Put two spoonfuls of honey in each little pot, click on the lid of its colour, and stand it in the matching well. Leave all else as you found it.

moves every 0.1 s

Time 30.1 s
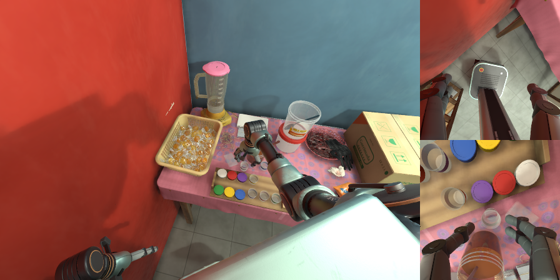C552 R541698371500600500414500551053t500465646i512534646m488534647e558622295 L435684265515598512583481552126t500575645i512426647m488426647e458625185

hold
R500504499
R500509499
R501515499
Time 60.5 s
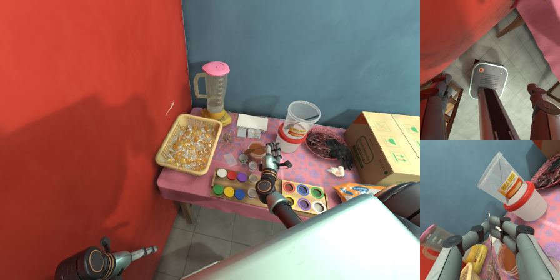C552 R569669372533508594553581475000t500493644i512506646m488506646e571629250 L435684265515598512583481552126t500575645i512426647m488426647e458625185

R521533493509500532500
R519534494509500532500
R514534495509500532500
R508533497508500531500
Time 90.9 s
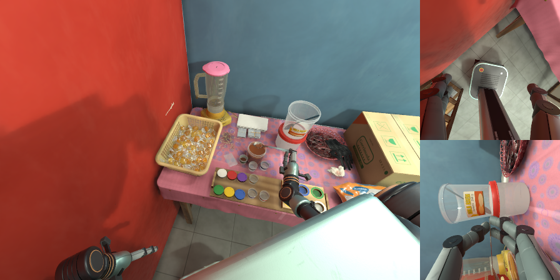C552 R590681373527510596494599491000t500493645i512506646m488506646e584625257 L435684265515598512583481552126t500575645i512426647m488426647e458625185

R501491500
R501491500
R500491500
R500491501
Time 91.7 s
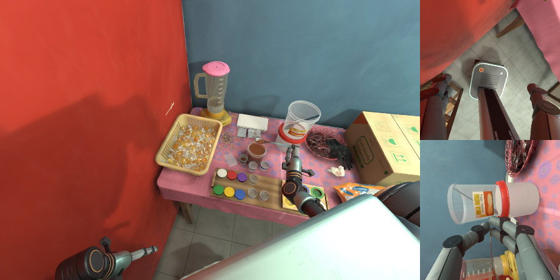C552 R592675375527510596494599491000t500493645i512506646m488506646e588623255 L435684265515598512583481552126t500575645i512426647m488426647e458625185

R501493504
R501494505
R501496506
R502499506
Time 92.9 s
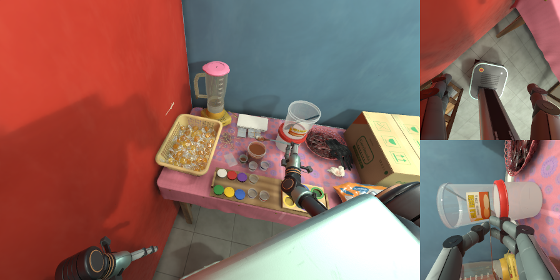C552 R593679380527510596495599491000t500493645i512506646m488506646e585624262 L435684265515598512583481552126t500575645i512426647m488426647e458625185

R500507500
R500506500
R500506499
R500507499
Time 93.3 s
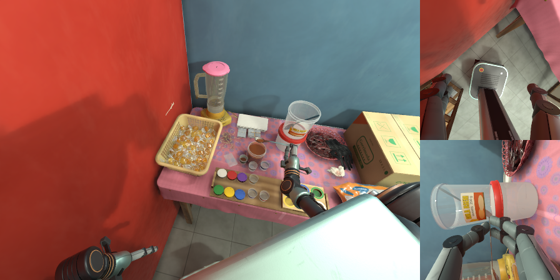C552 R593682381527510596494599491000t500493645i512506646m488506646e583625264 L435684265515598512583481552126t500575645i512426647m488426647e458625185

R499507499
R499506499
R500506498
R500506498
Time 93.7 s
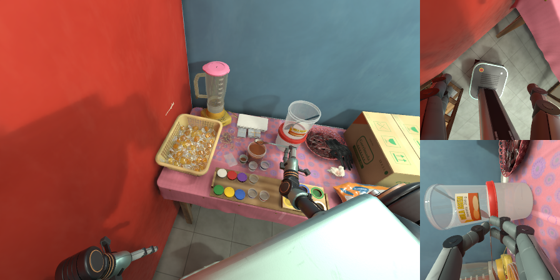C552 R593685380527510596495599491000t500493645i512506646m488506646e580626265 L435684265515598512583481552126t500575645i512426647m488426647e458625185

R499506498
R497506490
R494504478
R491504462
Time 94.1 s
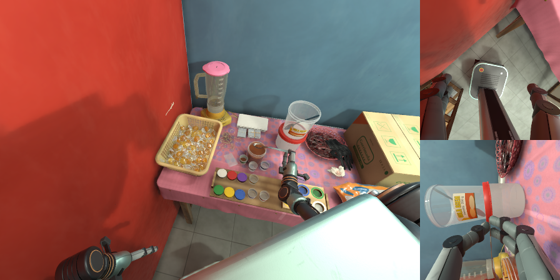C552 R592688374527510596494599491000t500493645i512506646m488506646e579627263 L435684265515598512583481552126t500575645i512426647m488426647e458625185

R487504449
R488503454
R493501473
R496494489499500494500
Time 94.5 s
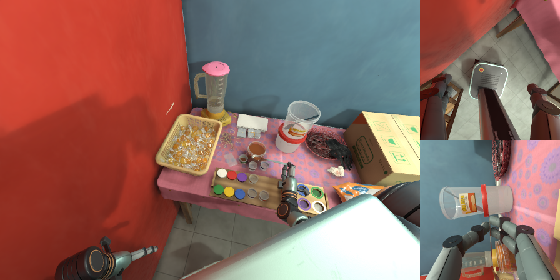C552 R588689360527510596495599491000t500493645i512506646m488506646e580626250 L435684265515598513583481552126t500575645i512426647m488426647e458625186

R498485498496500485500
R495477501494500476500
R490471503492500470500
R484468503491500467500
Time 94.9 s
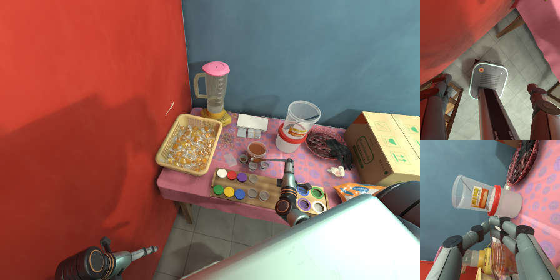C552 R585679360531509595530593481000t500493645i512506646m488506646e583625245 L435684265515598512583481552126t500575645i512426647m488426647e458625185

R477469505490500465500
R471471507490500463500
R466474510490500463500t500525485i500482491m500479488
R462476511490500464500
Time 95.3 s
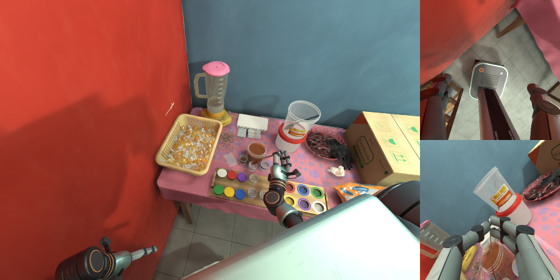C552 R573668363535506593572563469000t500493645i512506646m488506646e578626243 L435684265515598512583481552126t500575645i512426647m488426647e458625185

R464482510491500469500
R471487508494499476500
R480489505496499484500
R488490503497500490500
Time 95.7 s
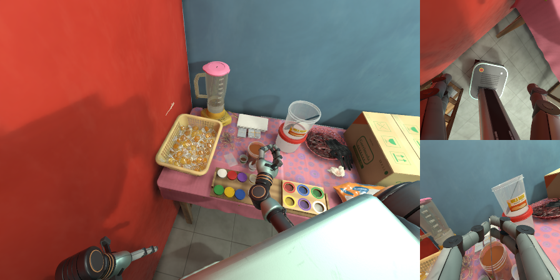C552 R562663366536503593587535465000t500493645i512506646m488506646e567630244 L435684265515598512583481552126t500575645i512426647m488426647e458625185

R492490502498500493500
R492490501499499493500
R491490501499499493500
R491490502498500494500
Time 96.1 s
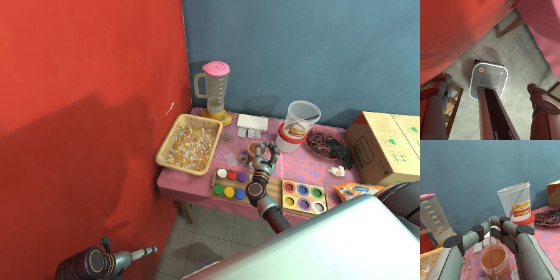C552 R558659367536502593590525465000t500493645i512506646m488506646e565630244 L435684265515598512583481552126t500575645i512426647m488426647e458625185

R491491502498500494500
R491492502498500494500
R491491502499500493500
R492491502499500494500
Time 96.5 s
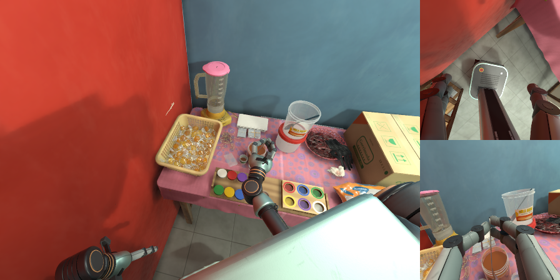C552 R554655369536501593592516464000t500493645i512506646m488506646e561631244 L435684265515598512583481552126t500575645i512426647m488426647e458625185

R495494501499500496500
hold
hold
R500500499
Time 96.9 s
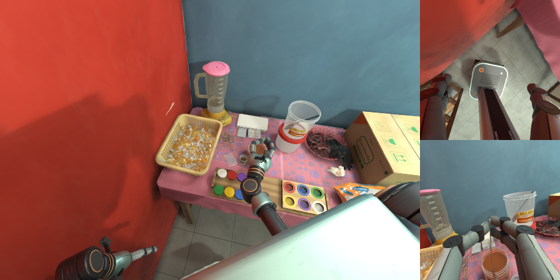C552 R554654369536501593592513464000t500493645i512506646m488506646e560631244 L435684265515598512583481552126t500575645i512426647m488426647e458625185

hold
hold
hold
R500499499
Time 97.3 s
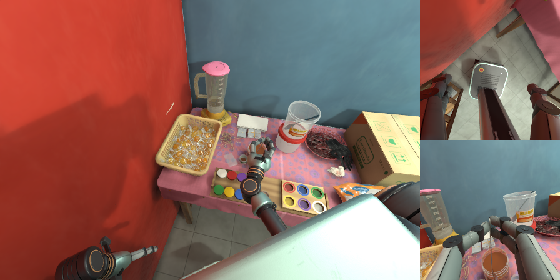C552 R554655369536501593592513464000t500493645i512506646m488506646e560631244 L435684265515598512583481552126t500575645i512426647m488426647e458625185

hold
hold
hold
hold
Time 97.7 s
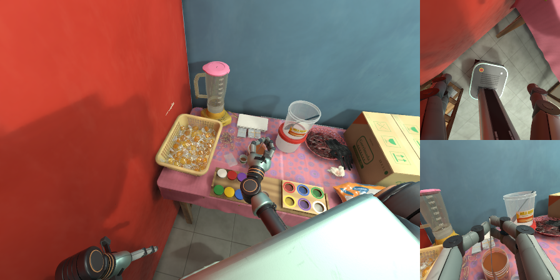C552 R553655369536501593592513464000t500493645i512506646m488506646e560631244 L435684265515598512583481552126t500575645i512426647m488426647e458625185

Ri500481490
hold
hold
hold
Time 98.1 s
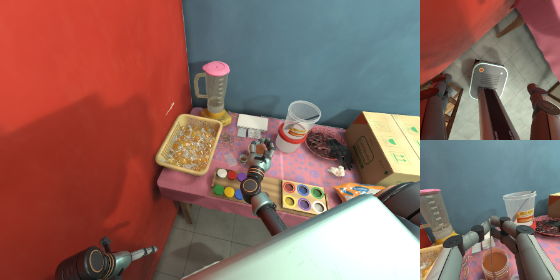C552 R554655369536501593592513464000t500493645i512506646m488506646e560631244 L435684265515598512583481552126t500575645i512426647m488426647e458625185

hold
hold
hold
hold
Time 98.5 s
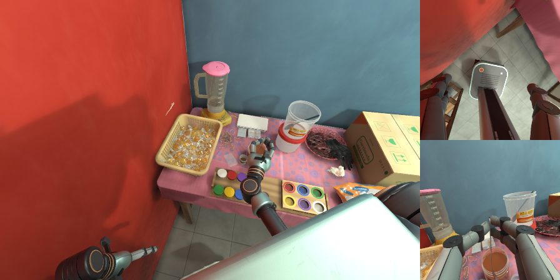C552 R554655369536501593592513464000t500493645i512506646m488506646e560631244 L435684265515598512583481552126t500575645i512426647m488426647e458625185

R505496498501500503500
R512494496502500508500
R522497493504500515500
R532502490506500522500
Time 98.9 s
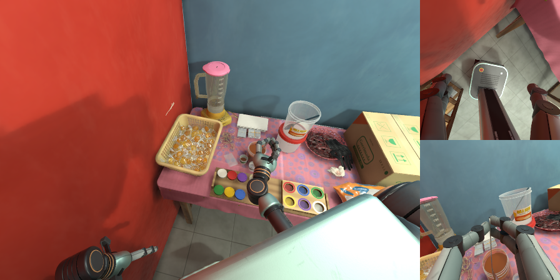C552 R560654367536503593589529465000t500493645i512506646m488506646e566630242 L435684265515598512583481552126t500575645i512426647m488426647e459625185

R539510488508500529500
R542517487510500533500
R541524488510501535500
R539529488510501535500
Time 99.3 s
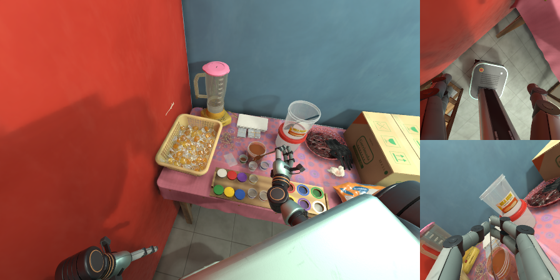C552 R577662362534507594565570471000t500493645i512506646m488506646e582624241 L435684265515598512583481552126t500575645i512426647m488426647e458625185

R532532490510500534500
R527534491510500534500
R521536493509500533500
R515536495508500532500
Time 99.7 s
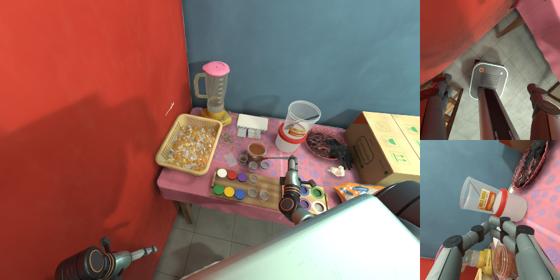C552 R588677359529509595525595483000t500493645i512506646m488506646e587622243 L435684265515598512583481552126t500575645i512426647m488426647e458625185

R510534497508501529500
R505529498507501525500
R502523499505500520500
R500516501504500515500
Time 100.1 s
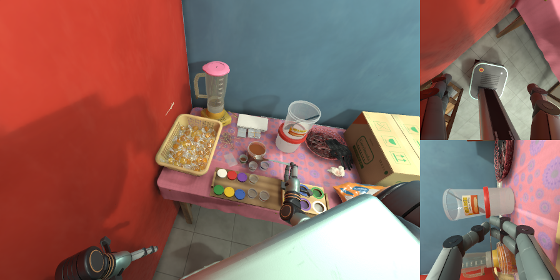C552 R590689359527510596493599492000t500493645i512506646m488506646e583625248 L435684265515598512583481552126t500575645i512426647m488426647e458625185

R502508519502500509500
R505500542500500502500
R505487547497500490500
R502477536494500480500
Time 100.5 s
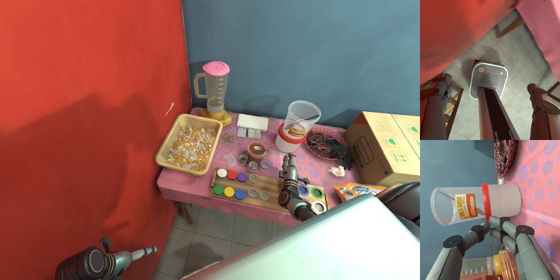C552 R592687373527510596497600491000t500493645i512506646m488506646e580627259 L435684265515598512583481552126t500575645i512426647m488426647e458625185

R500479520495500483500
R499489506497500492500
hold
R500498498
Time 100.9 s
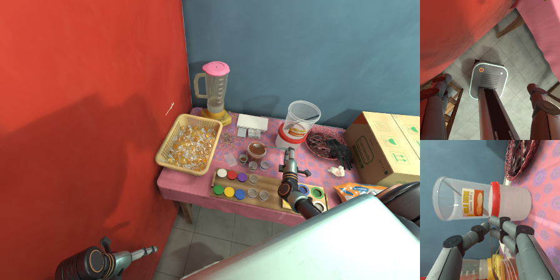C552 R591683377528510595509599487000t500493645i512506646m488506646e582626261 L435684265515598512583481552126t500575645i512426647m488426647e458625185

hold
hold
hold
hold
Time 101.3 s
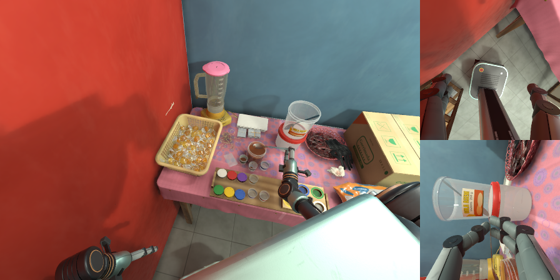C552 R592683377528510595509599487000t500493645i512506646m488506646e582626261 L435684265515598512583481552126t500575645i512426647m488426647e458625185

hold
R492490502497500486500
R485481504493500472500
R481485505491500468500
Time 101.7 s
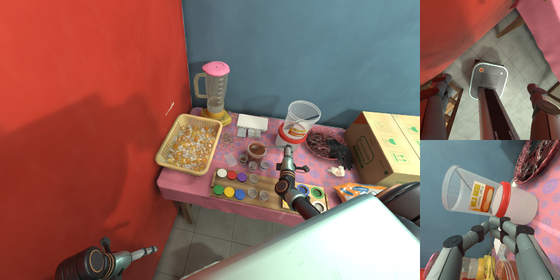C552 R588679378531509595533592480000t500493645i512506646m488506646e581626260 L435684265515598512583481552126t500575645i512426647m488426647e458625185

R479496505491500469500
R478502505493500473500
R479502505494500477500
R485501503496500486500i500480489m500480489
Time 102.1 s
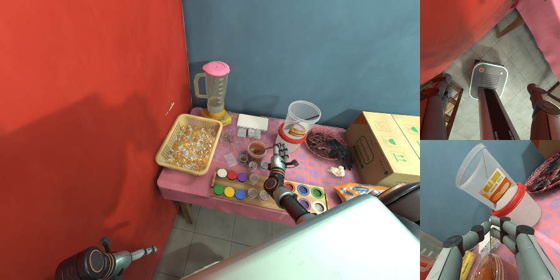C552 R579680381534507594563572472000t500493645i512506646m488506646e574629262 L435684265515598512583481552126t500575645i512426647m488426647e458625185

R492501501499500495500
R503502498502500506500
R513504495505500516500
R520507493507500526500
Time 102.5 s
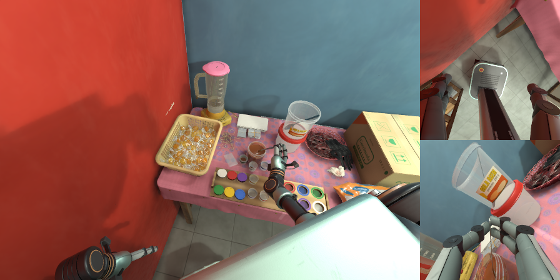C552 R582681380533508594553581475000t500493645i512506646m488506646e573629263 L435684265515598512583481552126t500575645i512426647m488426647e458625185

R524512493509500533500
R522514493510500535500
R516513494509500533500
R508510493508500527500
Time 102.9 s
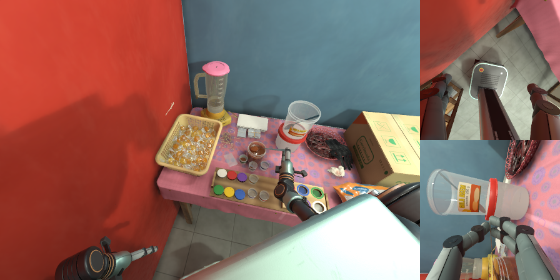C552 R589687377528510595510599487000t500493645i512506646m488506646e577627263 L435684265515598512583481552126t500575645i512426647m488426647e458625185

R503508491506500519500
R500504490503500512500
R499497491
R499491494
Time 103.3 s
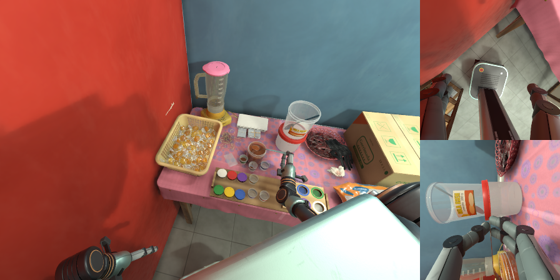C552 R590688374527510596495599490000t500493645i512506646m488506646e579627261 L435684265515598512583481552126t500575645i512426647m488426647e458625185

R500489496501500500500
R500489496
R500489497
R500489497
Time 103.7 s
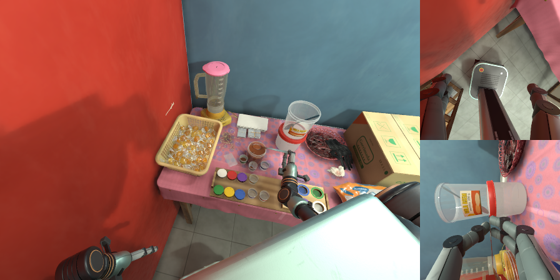C552 R590684373527510596495599491000t500493645i512506646m488506646e582626258 L435684265515598512583481552126t500575645i512426647m488426647e458625185

R500488498
R500488498
R500489499
R500489500
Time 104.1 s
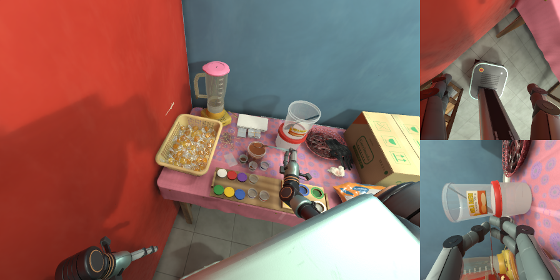C552 R590680373527510596495600491000t500493645i512506646m488506646e585625256 L435684265515598512583481552126t500575645i512426647m488426647e458625185

R500489500
R501489500
R501489500
R501489501
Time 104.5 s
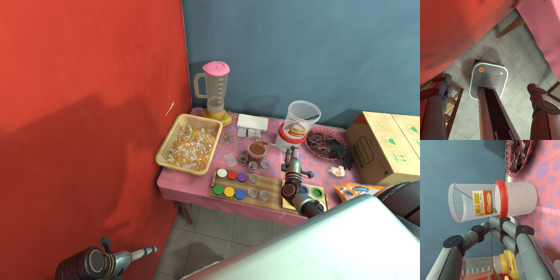C552 R591675373527510596496599491000t500493645i512506646m488506646e587623254 L435684265515598512583481552126t500575645i512426647m488426647e458625185

R501489502
R501490503
R501490504
R502491505
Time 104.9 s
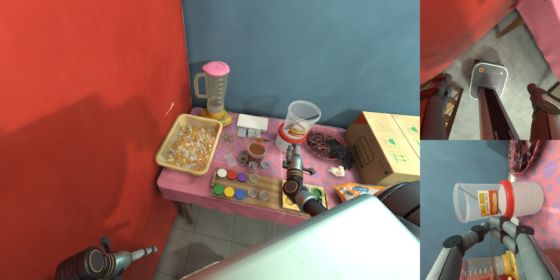C552 R591671375527510596496600491000t500493645i512506646m488506646e590622254 L435684265515598512583481552126t500575645i512426647m488426647e458625185

R502493507
R502496508
R502499508
R502502507
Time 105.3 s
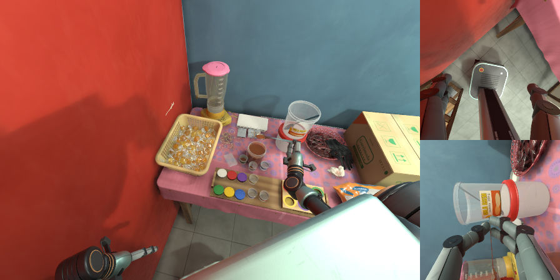C552 R592671378527510596496600491000t500493645i512506646m488506646e590622257 L435684265515598512583481552126t500575645i512426647m488426647e458625185

R502505506
R501507505
R500508504
R500508502
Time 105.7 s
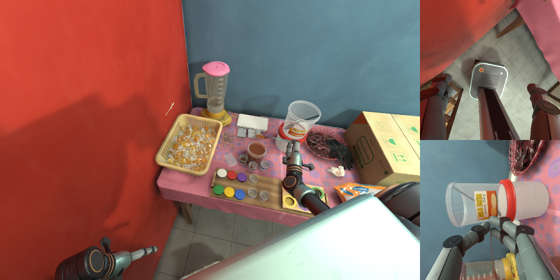C552 R593674381527510596496600491000t500493645i512506646m488506646e588623260 L435684265515598512583481552126t500575645i512426647m488426647e458625185

R500508502
R501509501
R500509501
R500509500
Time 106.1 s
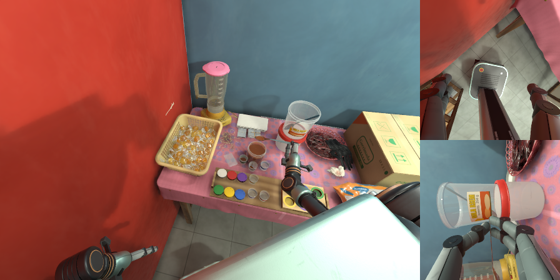C552 R593678382527510596496600491000t500493645i512506646m488506646e585624262 L435684265515598512583481552126t500575645i512426647m488426647e458625185

R500508500
R500509499
R500509498
R499509498
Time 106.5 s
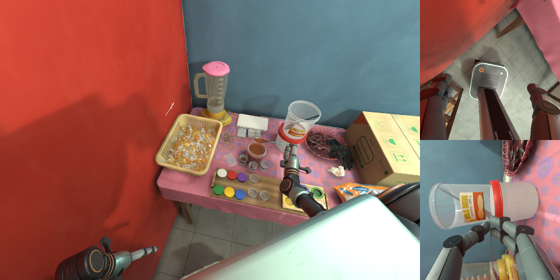C552 R593682381527510596496600491000t500493645i512506646m488506646e582625265 L435684265515598512583481552126t500575645i512426647m488426647e458625185

R499508498
R499509498
R499508497
R498508491
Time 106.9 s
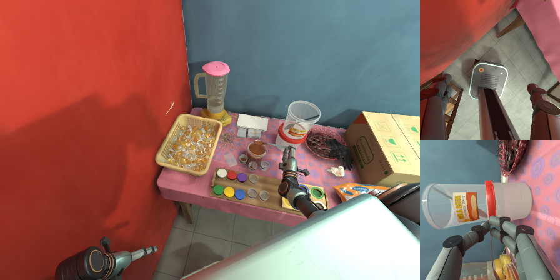C552 R593687381527510596496600491000t500493645i512506646m488506646e579626267 L435684265515598512583481552126t500575645i512426647m488426647e458625185

R495505480
R491504465
R488504450
R488504449
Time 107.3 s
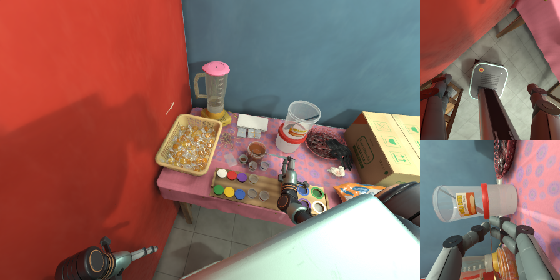C552 R589689365527510596495599491000t500493645i512506646m488506646e580627256 L435684265515598512583481552126t500575645i512426647m488426647e458625185

R492501467
R496496487499500496500
R498487497497500487500
R496478501494500478500
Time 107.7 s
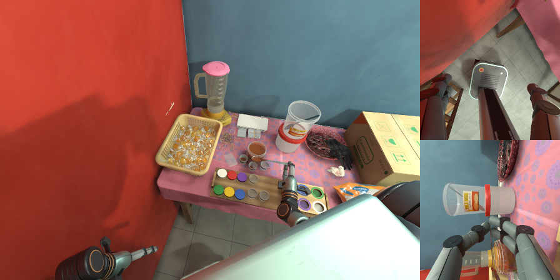C552 R587686359528510595508599488000t500493645i512506646m488506646e581626248 L435684265515598512583481552126t500575645i512426647m488426647e458625185

R491471502492500471500
R485468503491500467500
R479469505491500465500
R473471507490500464500
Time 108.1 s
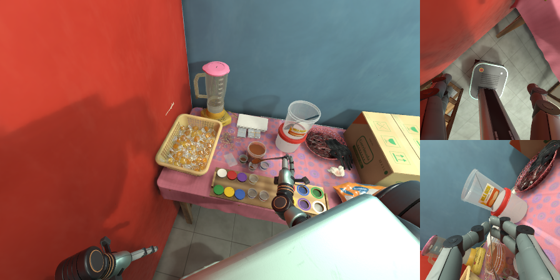C552 R582675361532508594546586477000t500493645i512506646m488506646e582625244 L435684265515598512583481552126t500575645i512426647m488426647e458625185

R466473510490500463500
R462476511490500463500
R464481510491500468500
R470486508493500475500
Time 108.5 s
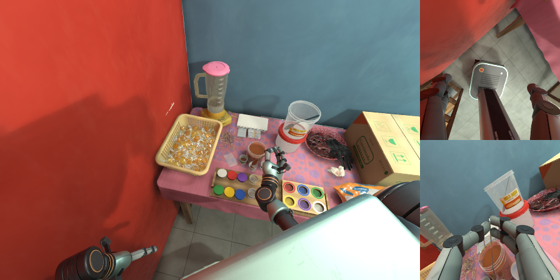C552 R566665365536505593582545466000t500493645i512506646m488506646e572628243 L435684265515598512583481552126t500575645i512426647m488426647e458625185

R479489505495499482500
R486490503497499489500
R491490502499500493500
R492490502499500494500
